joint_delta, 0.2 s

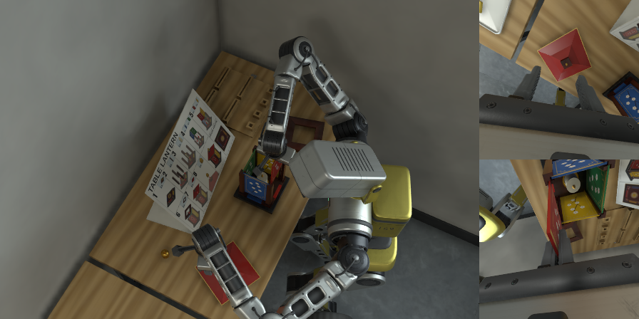R joints 136 30 -107 124 132 -92 14, 267 -128 271, -11 -26 -96, 93 -36 -1, 2. L joints 98 47 -81 98 -82 104 -128, 450 220 238, 0 0 -100, 0 -100 0, 60. Torso joints 378. Base. Camera 297 698 1856, 5 -45 -89, -100 -10 -1

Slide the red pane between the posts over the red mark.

R479494485523466530521498 L500500500499500500500500 B500500500
